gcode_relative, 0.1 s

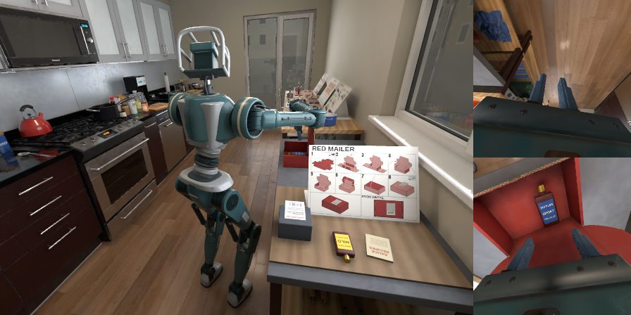R 573 -245 163, 24 -11 -96, 92 33 20, 73. L 433 231 186, 40 6 -91, -13 99 0, 24. Base. Camera -741 -739 648, 72 56 -42, 59 -80 -6

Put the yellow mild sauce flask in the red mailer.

T1 G91 G1 X-12.4 Y-3.2 Z21.2 A-0.2 B-1.0 C-1.7 S76.1
